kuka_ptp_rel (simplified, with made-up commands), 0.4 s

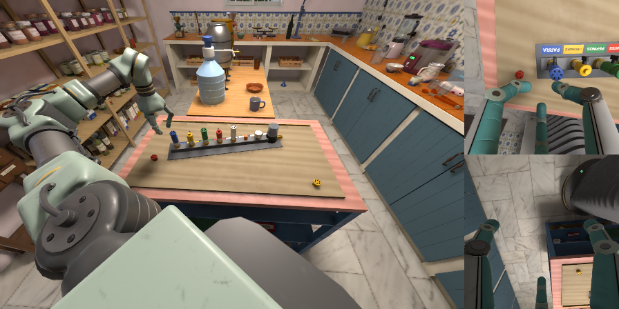R joints 108 69 -85 112 -127 138 83, 396 -381 268, 0 0 -100, 0 100 0, 142, tips 0 -82 147, 71 41 147, -71 41 147. L joints 103 95 -92 94 -135 126 -59, 316 618 178, 0 0 -100, 97 -24 0, 39, tips 0 28 147, 24 -14 147, -24 -14 146. Torso joints 358. Base. Head 39 46. Camera 86 51 573, 54 43 -73, 62 -78 0

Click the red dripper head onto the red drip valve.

R: PTP_REL {A1 -0.36, A2 0.00, A3 0.08, A4 0.03, A5 0.02, A6 -0.32, A7 0.20}
L: PTP_REL {A1 6.33, A2 7.89, A3 -10.97, A4 -0.19, A5 0.92, A6 -7.74, A7 -3.13}
SET_torso({t1 1.7})
